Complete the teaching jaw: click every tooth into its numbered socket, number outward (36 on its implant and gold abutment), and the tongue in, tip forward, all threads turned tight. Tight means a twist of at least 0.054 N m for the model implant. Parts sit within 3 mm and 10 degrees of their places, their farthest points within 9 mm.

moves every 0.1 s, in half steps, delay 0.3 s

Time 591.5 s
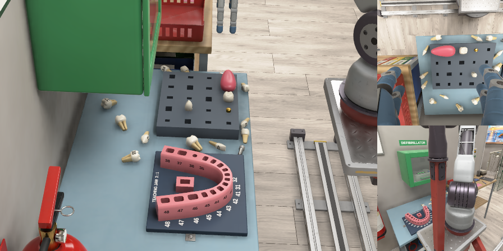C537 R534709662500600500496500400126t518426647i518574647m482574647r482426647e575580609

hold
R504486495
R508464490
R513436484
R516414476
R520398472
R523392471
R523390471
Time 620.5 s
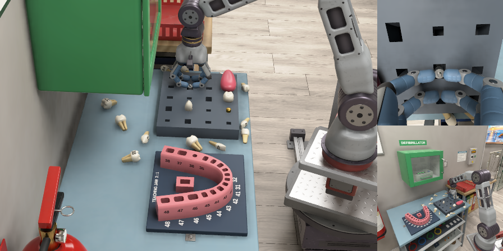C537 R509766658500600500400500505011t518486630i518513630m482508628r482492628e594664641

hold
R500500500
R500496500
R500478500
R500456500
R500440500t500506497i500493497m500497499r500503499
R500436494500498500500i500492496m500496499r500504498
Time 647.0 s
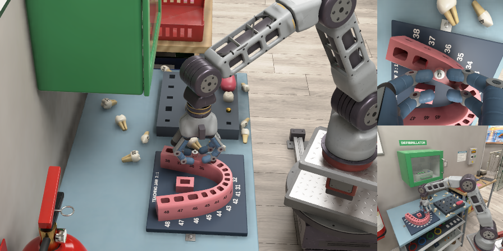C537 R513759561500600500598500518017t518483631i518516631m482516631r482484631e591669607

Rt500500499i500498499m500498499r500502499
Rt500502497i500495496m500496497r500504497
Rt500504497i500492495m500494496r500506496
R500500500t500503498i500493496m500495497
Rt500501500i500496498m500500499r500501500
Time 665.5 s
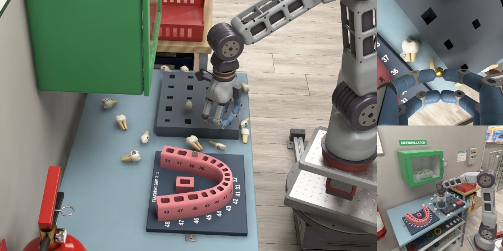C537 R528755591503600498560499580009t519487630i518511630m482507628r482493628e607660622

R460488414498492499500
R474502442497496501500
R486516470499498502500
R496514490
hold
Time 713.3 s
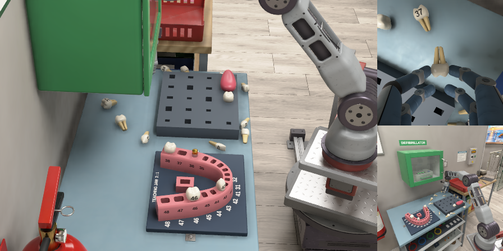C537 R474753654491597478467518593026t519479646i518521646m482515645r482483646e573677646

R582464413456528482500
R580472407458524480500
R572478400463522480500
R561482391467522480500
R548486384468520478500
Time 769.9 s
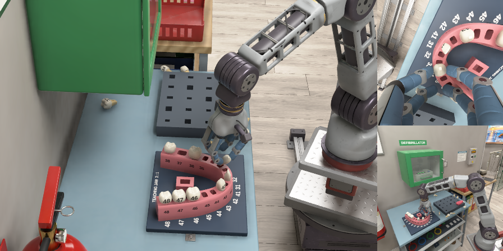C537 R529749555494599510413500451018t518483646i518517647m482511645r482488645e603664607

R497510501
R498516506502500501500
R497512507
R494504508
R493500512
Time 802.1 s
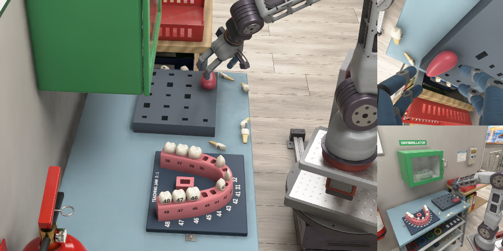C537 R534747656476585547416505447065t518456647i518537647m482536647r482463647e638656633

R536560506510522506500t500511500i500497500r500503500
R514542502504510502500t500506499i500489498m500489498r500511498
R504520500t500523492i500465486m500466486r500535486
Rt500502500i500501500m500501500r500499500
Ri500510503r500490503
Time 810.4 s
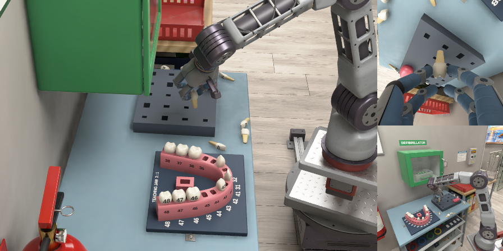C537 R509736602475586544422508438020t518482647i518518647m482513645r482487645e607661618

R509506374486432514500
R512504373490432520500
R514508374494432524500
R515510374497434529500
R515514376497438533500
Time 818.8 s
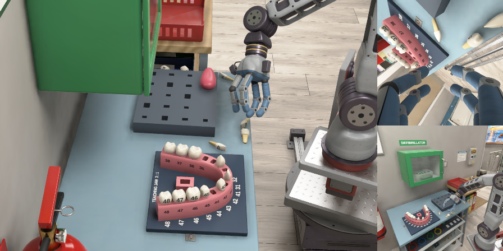C537 R548748600488565425583547528036t518474646i518526646m482526646r482474647e632656633

R501542524494522463500
R502532512497510481500
R500518504
hold
hold
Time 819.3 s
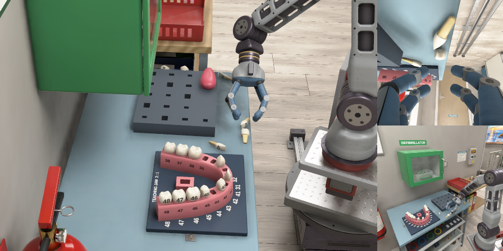C537 R549759609496561421600501496036t518474646i518526646m482526646r482474647e618658638

hold
R498508490502502501500
R497516481502504501500
R498520480
R499522482t500501500i500499500m500499500r500502500
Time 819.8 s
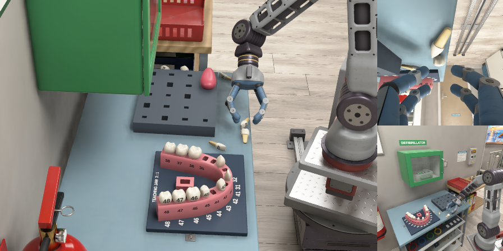C537 R548761609496562421600500495036t518474646i518526646m482526646r482474647e617658638

R499522482t500504500i500495500m500495500r500505500
R500520485t500508500i500492500m500492500r500509500
R501512492t500509500i500490500m500494500r500505500
Rt500504500i500495500m500495500r500505500
R500500500t500499500i500499500m500498500r500501500
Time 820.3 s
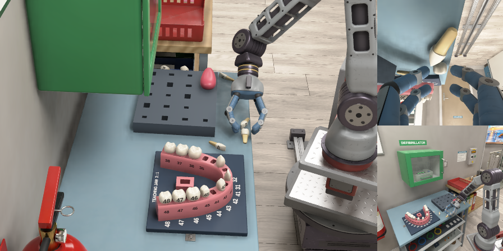C537 R548766604495562421600500494028t518478646i518522646m482522646r482478647e613658638

Rt500502499i500496499m500497499r500505499
hold
Rt500504499m500497499
R500498500r500502499
R498482499500496504500
R496462500503490514500
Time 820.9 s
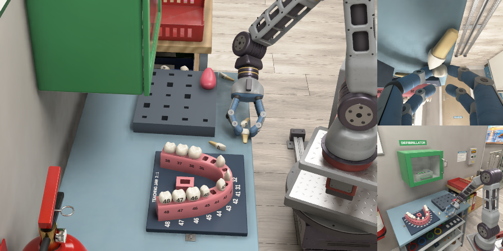C537 R548767603495562422600500494022t518481646i518519647m482516646r482485646e613658638

R491452501510474532500i500495498
R487450501518460551500
R483454504520450560500
R481458505521446563500
R480468507522442561500
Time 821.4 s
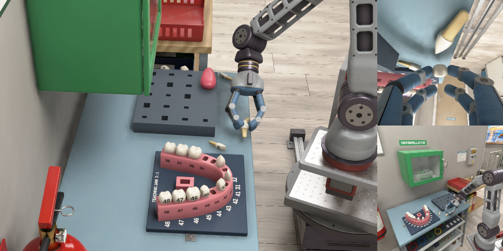C537 R546759603495565424598517508021t518482646i518519647m482515645r482487645e622657635

R480476507523442559500
R477484508524440558500
R476488510525438556500
R473494513523436553500
R472498514524436551500
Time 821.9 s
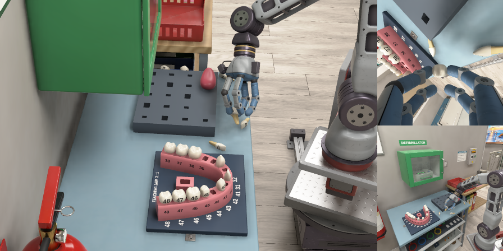C537 R541750605491575435557558558021t518482646i518519646m482515645r482487645e628656634

R470500514525434549500
R469500513528432548500
R464500513527432546500
R464500513527430544500
R462502512529428540500
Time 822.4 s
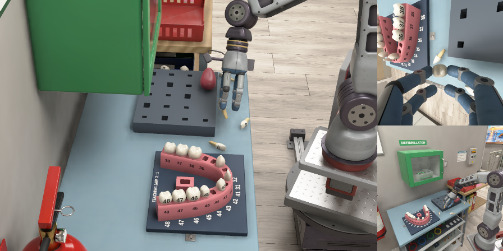C537 R534750609489584447483551584021t518482646i518519646m482515645r482487645e625657634

R460500512530428538500
R460500512528428536500
R461498510529426534500
R458498508530424532500
R456498506529424529500
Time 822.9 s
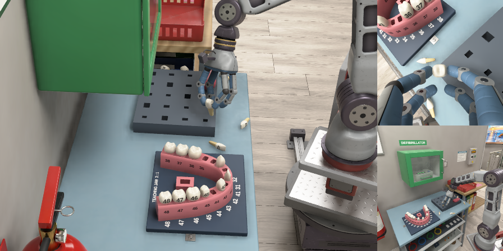C537 R523750613486591461420513559021t518482646i518519646m482515645r482487645e619657633

R457496504530424528500
R458496502531424524500
R459496500532422522500
R457498499533422520500
R458498496534422518500
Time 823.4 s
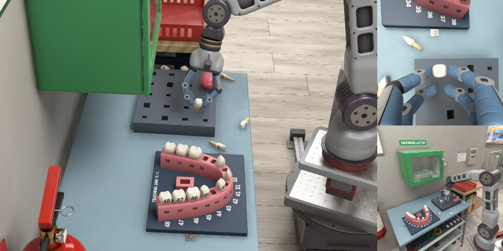C537 R512749615482595475403479491021t518482646i518519646m482515645r482487645e611659632

R461500495533422514500
R462502493534420512500
R463506491533422509500
R467508491532428507500
R473508493528436505500
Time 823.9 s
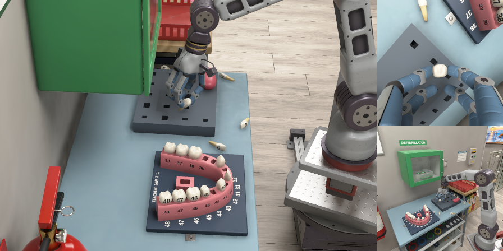C537 R501749615480597490440480423021t518482646i518519646m482515645r482487645e603661629

R483516493518456503500
R491522496510478502500
R498518499504492500500
hold
hold
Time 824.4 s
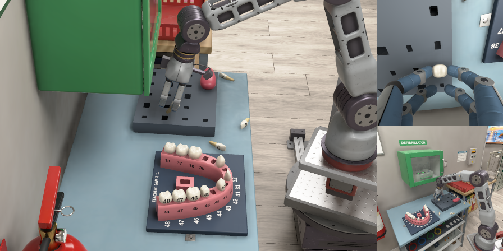C537 R494752613477597501491499400021t518482646i518519646m482515645r482487645e597663626

hold
R498504499503500503500
R497510497504500506500
R494518498502500505500
R491520501
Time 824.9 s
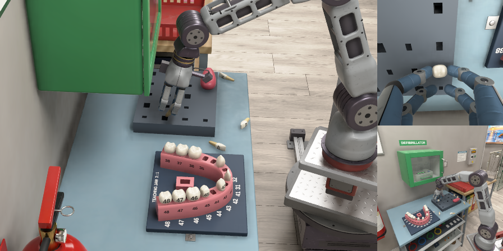C537 R493754613476597502493501400021t518482646i518518646m482515645r482487645e597663626

R490512502
R488502502
R487496501
R485494500
R482492501
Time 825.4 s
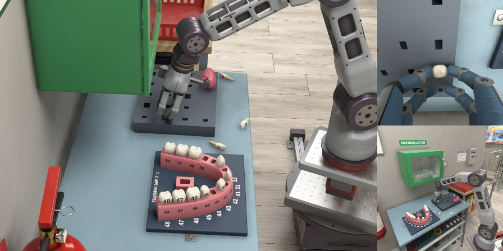C537 R491757613474596503493502400021t518482646i518518646m482515645r482487645e595664626

R480492502
R482494501501500503500
R487496499501500509500
R496496500501500518500
R504496502503500529500
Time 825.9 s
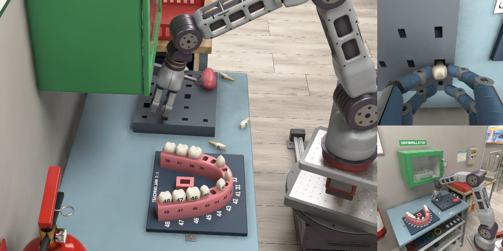C537 R487756613473596504493502400021t518482646i518518646m482515645r482487645e592665625

R509496499503500540500
R511496500505498545500
R509496499505498541500
R507498499502498536500
R507500499501500529500
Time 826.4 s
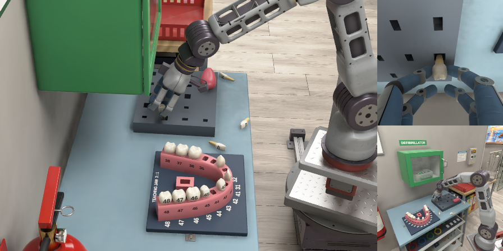C537 R486755613447585506493502400021t518482646i518518646m482515645r482487645e603661626

R507500499502500522500
R504500500501500518500
R503500499501500518500i500497499
R502500501500500515500
R502500501501500513500
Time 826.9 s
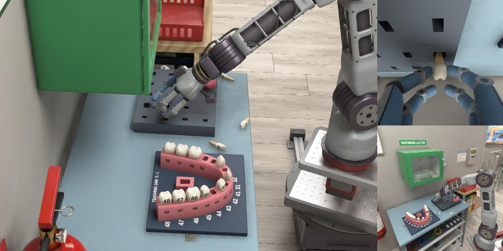C537 R487754613428569507493502400021t518482646i518518646m482515645r482487645e610659627

R502500501502500512500
R501498498501500509500
R501498498500500506500
hold
hold
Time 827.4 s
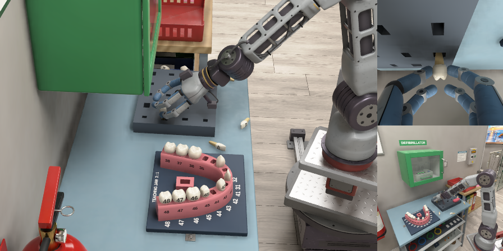C537 R488754613420560507493502400021t518482646i518519646m482515645r482487645e611659627

hold
R500480500
R502458494
R515438469
R529430445
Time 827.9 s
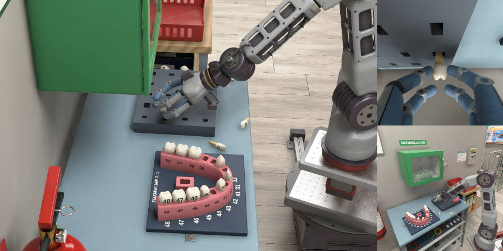C537 R488752613419559507493502400021t518482646i518519646m482515645r482487645e612659627

R542428424501504498500
R549436412499510497500
R555458399497520492500
R557478394495528491500
R559496390497532492500
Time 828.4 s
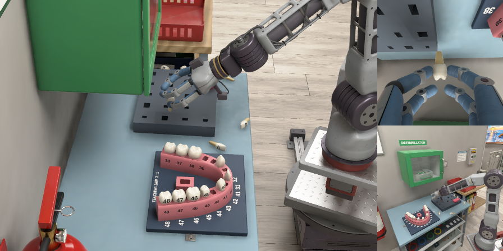C537 R497735598420559510489502401021t518482646i518519646m482515645r482487645e624657628

R558508392499536493500
R551530402499536493500
R543548418500532496500
R526554448501522498500
R513548475500512500500
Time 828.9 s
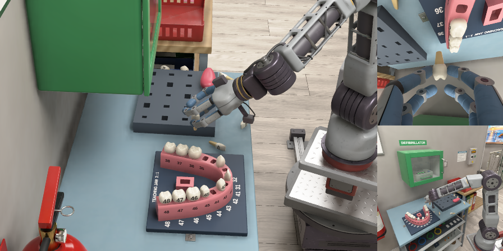C537 R513734570431565530461501408021t518482646i518519646m482515645r482487645e617659615

R503528493
hold
hold
R499504502497500503500
R501508503492502508500
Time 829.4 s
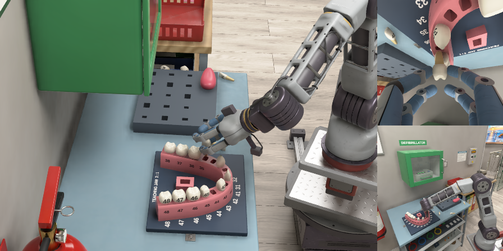C537 R517744563435566538451502413021t518482646i518519646m482515645r482487645e612662606

R501516503
R502522501
R500524500
R500522500
R500514500
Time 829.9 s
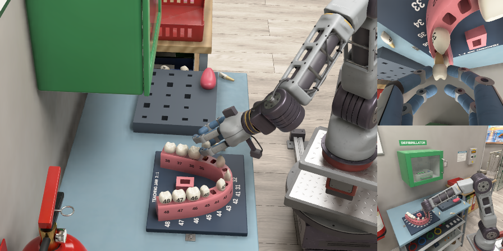C537 R517747564433565537450497413021t518482646i518519646m482515645r482487645e612662605

hold
hold
R500504500
R500510500i500497499
R500514500t500501500i500499500
R500512500501500503500t500499500i500501500
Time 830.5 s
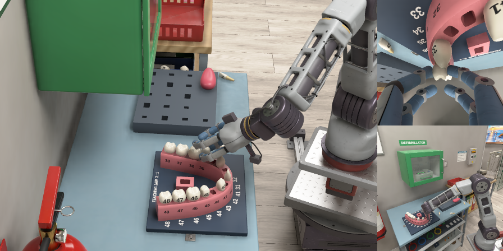C537 R517750564433565537450497413021t518482646i518519646m482515645r482487645e611663604

Rm500501500r500499500
R501502498503500503500t500499500i500501500m500502500r500498500
Rt500499500i500501500
Rt500497500i500503500m500504500r500496500
Rt500497500
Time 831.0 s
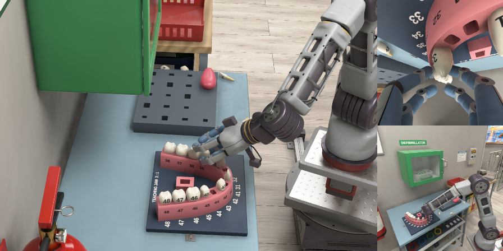C537 R517752564432563537450497413023t518481646i518520646m482515645r482486645e610663603

Rm500505501r500494501
R500498500t500502500i500498500m500500501r500499501
R500486500t500505500i500495500m500497501r500502501
R500474500
R499472502t500505500i500495500m500496500r500504500
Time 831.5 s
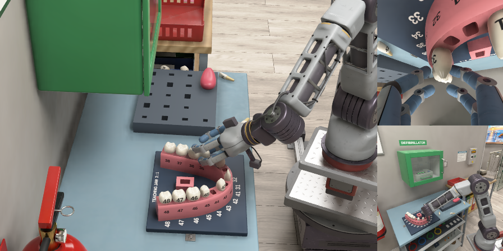C537 R517752563431562538450497413029t518478647i518523647m482520646r482481646e610663603

R499478502t500505500i500495500m500495500r500504500
R499486502t500505500i500495500m500495500r500504500
Rt500505500i500495500m500495500r500504500
R498502499t500505500i500495500m500495500r500504500
Rt500505500i500495500m500495500r500504500
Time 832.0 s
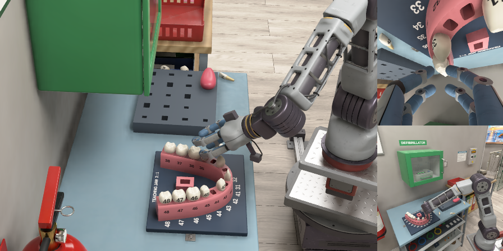C537 R517747564432563537450497413014t518485647i518516647m482514647r482486646e612662605

Rt500505500i500495500m500495500r500504500
Rt500505500i500495500m500495500r500504500
R500502500i500495500m500496500r500505500
R500504500t500501500i500498500m500499500r500501500
R500508500t500505498i500493497m500494497r500506498
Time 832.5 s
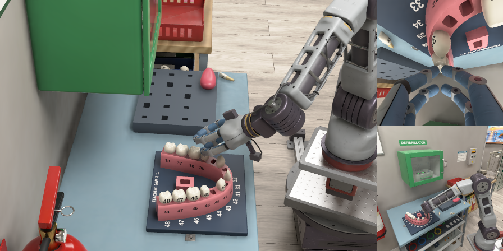C537 R517747564432562538450497413000t518493647i518509647m482507647r482491646e612662605

R500512500t500517492i500476487m500477487r500522488
R500516500t501527483i500462473m500462473r500537474
R502520501t501536471i500451455m500453456r500547457
R502522501t501537468i500449449m500451450r500549451
R503524499t501536470i500449450m500452451r500549452
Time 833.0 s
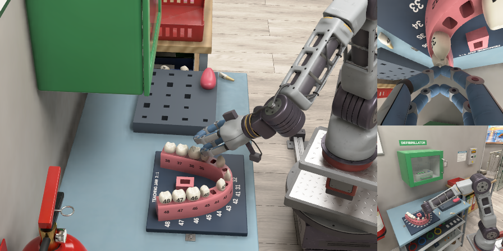C537 R516748564431562537450497413000t517496646i518507647m482504646r482494646e611662604

hold
hold
R503498499
R506474502502498494500t502534472i500449452m500452453r500548454
R510456517506488485500t501523482i500460468m500463469r500538470
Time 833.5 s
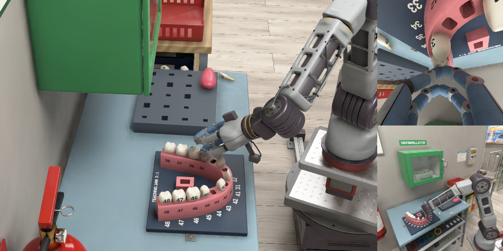C537 R516748564431562537450496413000t517499645i518507646m482503645r482494645e611663604

R517458537512478472500t501499496i500489491m500492492r500510492
R526476558517464459500t501481502i500513500m500517501r500486501
R533494572521452450500t501481502i500518501m500519501r500483501
R536500576520446448500i500517503
R537506574516444450500t500493501
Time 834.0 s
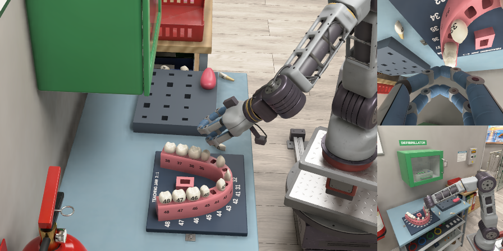C537 R520741571438572532466512407000t518492644i518506644m482506644r482493644e618659615

R537508572513442453500m500504501
R538510570510440456500
R539512568506440459500
R541516569504438460500
R542526572498436462500
